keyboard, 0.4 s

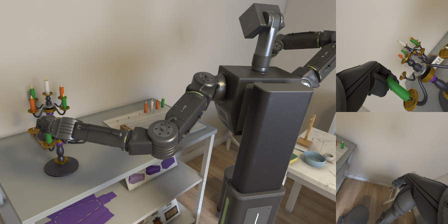R 559 359 1462, 0 100 0, -24 0 97, 81, tips 13 -10 103, 18 89 104, 3 90 105, -11 90 102, -24 88 86. L -405 503 830, -51 81 28, 53 56 -64, 0, tips -3 -49 95, 22 -43 105, 5 -39 102, -8 -36 46, -19 -36 42. Base. Camera 1543, 4 42 91, 100 -9 0

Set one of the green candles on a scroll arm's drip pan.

L> a1 r2
